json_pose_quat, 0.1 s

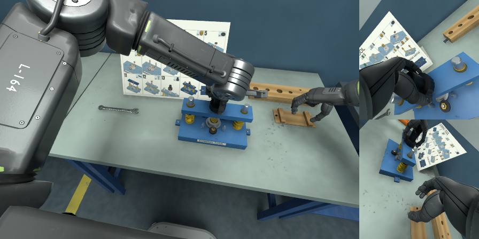R 512 -317 133, 0 0 -100, 54 84 0, 40, tips 12 13 105, 20 65 105, 5 66 105, -8 34 56, -18 33 50. L 510 -53 139, 0 -1 -100, -99 -15 1, 56, tips 13 -5 105, 20 -73 105, 5 -74 106, -8 -34 56, -18 -33 48. Base. Head 9 53. Camera 127 10 548, 59 10 -80, 16 -99 0
{"right": {"position": [0.512, -0.317, 0.133], "rotation": [0.002, 0.281, 0.960, 0.001], "gripper": 0.040, "thumb": [0.012, 0.013, 0.105], "index": [0.020, 0.065, 0.105], "middle": [0.005, 0.066, 0.105], "ring": [-0.008, 0.034, 0.056], "little": [-0.018, 0.033, 0.050]}, "left": {"position": [0.510, -0.053, 0.139], "rotation": [0.005, 0.757, -0.653, 0.001], "gripper": 0.056, "thumb": [0.013, -0.005, 0.105], "index": [0.020, -0.073, 0.105], "middle": [0.005, -0.074, 0.106], "ring": [-0.008, -0.034, 0.056], "little": [-0.018, -0.033, 0.048]}, "base": [0.000, 0.000, 0.000], "head": [0.164, 0.930]}

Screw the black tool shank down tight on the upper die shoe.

{"right": {"gripper": 0.041, "ring": [-0.008, 0.034, 0.055], "little": [-0.018, 0.033, 0.049]}, "left": {"position": [0.509, -0.053, 0.139], "rotation": [-0.002, 0.803, -0.596, 0.000], "middle": [0.005, -0.073, 0.106], "little": [-0.018, -0.033, 0.050]}}
